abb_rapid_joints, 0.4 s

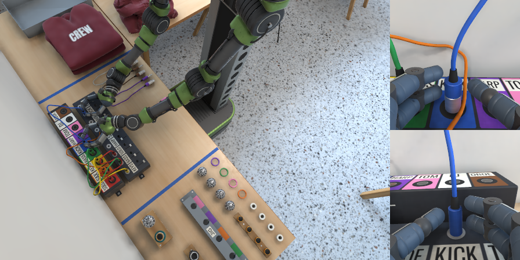R joints -4 11 49 120 -43 -42, 691 -123 828, 100 0 -4, 1 -100 5, 21, tips 0 -20 145, 12 18 146, -12 19 147. L joints -14 21 48 111 -28 -26, 766 32 876, 99 0 -14, -1 -100 -7, 26, tips 0 22 145, 12 -21 146, -12 -21 146. Torso joints 664. Base. Camera 693 557 2020, -29 -22 -93, -77 63 9
T_ROB_R: MoveAbsJ [-4.0,11.2,48.8,120.4,-43.2,-42.3], vmax, fine, tool0;
T_ROB_R: g_MoveTo 21.3;
T_ROB_R: Set_thumb [0.0,-19.8,145.2];
T_ROB_R: Set_index [11.5,18.3,146.2];
T_ROB_R: Set_middle [-11.5,18.9,146.6];
T_ROB_L: MoveAbsJ [-14.3,21.4,47.8,111.2,-27.9,-26.1], vmax, fine, tool0;
T_ROB_L: g_MoveTo 25.7;
T_ROB_L: Set_thumb [0.0,22.0,145.2];
T_ROB_L: Set_index [11.5,-21.0,146.4];
T_ROB_L: Set_middle [-11.5,-20.8,146.2];
Set_torso [664.2];
Set_base [0.0,0.0,0.0];

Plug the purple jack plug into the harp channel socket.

T_ROB_R: MoveAbsJ [-4.1,8.1,53.5,119.0,-42.3,-40.4], vmax, fine, tool0;
T_ROB_R: g_MoveTo 22.0;
T_ROB_R: Set_thumb [0.0,-19.9,145.1];
T_ROB_R: Set_index [11.5,18.5,146.2];
T_ROB_R: Set_middle [-11.5,18.5,146.5];
T_ROB_L: MoveAbsJ [-14.9,17.4,54.8,106.4,-26.4,-20.5], vmax, fine, tool0;
T_ROB_L: g_MoveTo 26.1;
T_ROB_L: Set_thumb [0.0,22.5,145.1];
T_ROB_L: Set_index [11.5,-20.9,146.3];
T_ROB_L: Set_middle [-11.5,-20.9,146.2];
Set_base [-0.1,-0.1,0.0];
